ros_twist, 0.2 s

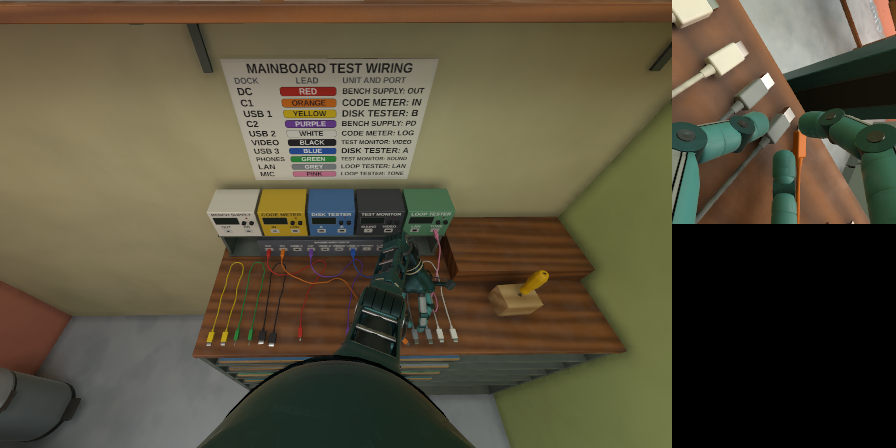R 378 -234 38, -78 -1 -63, -33 86 38, 27, tips 0 -22 152, 19 11 153, -19 11 152. Base. Head 0 50. Camera 107 1 807, 64 0 -77, 0 -100 0

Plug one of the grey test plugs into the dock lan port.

twist: {linear: {x: -0.007, y: 0.014, z: -0.062}, angular: {x: 0.00, y: -0.03, z: -0.06}}
gripper: {position: 0.027}
thumb: {thumb_x: 0.000, thumb_y: 0.000, thumb_z: 0.000}
index: {index_x: 0.000, index_y: 0.000, index_z: 0.000}
middle: {middle_x: 0.000, middle_y: 0.000, middle_z: 0.000}
cmd_vel: {linear: {x: 0.000, y: 0.000}, angular: {z: 0.00}}
head: {pan: 0.00, tilt: 0.00}
